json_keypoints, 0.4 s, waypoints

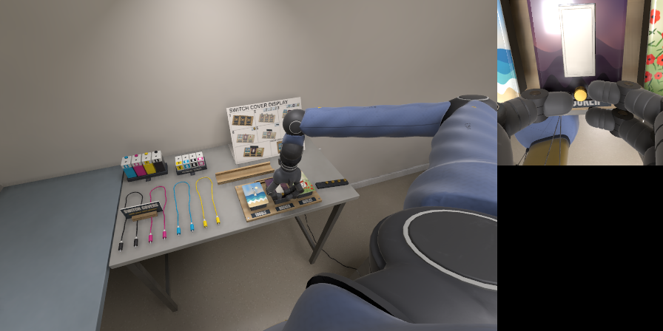R 531 -480 921, 0 1 -100, -37 -93 -1, 13, tips 0 -18 159, 15 17 160, -15 17 160. Base. Head -32 43. Camera 125 -53 1644, 62 -38 -69, -53 -85 0
{"arm": {"points": [530.2, -480.4, 1040.7, 536.5, -464.6, 920.8, 524.6, -495.0, 920.6], "thumb": [0.0, -18.3, 158.5], "index": [15.2, 16.8, 159.5], "middle": [-15.2, 16.8, 159.8]}, "base": [0.0, 0.0, 0.000], "head": [-0.557, 0.750]}

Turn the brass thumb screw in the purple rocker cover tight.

{"arm": {"points": [529.8, -480.8, 1040.5, 533.8, -468.5, 920.6, 526.5, -491.5, 920.4], "thumb": [0.0, -16.1, 158.7], "index": [15.2, 15.8, 159.8], "middle": [-15.2, 8.6, 159.9]}}
